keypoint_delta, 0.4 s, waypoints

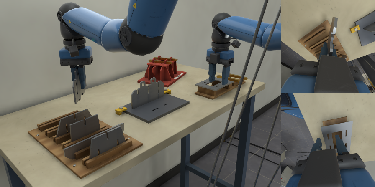R 296 371 1044, 0 100 0, -68 0 74, 48. L -214 302 859, 0 100 -1, 100 0 0, 9. Base. Camera 438, -2 37 93, 100 4 0

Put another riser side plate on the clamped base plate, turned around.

R500500500 L563505517488500511512500490 B500500500
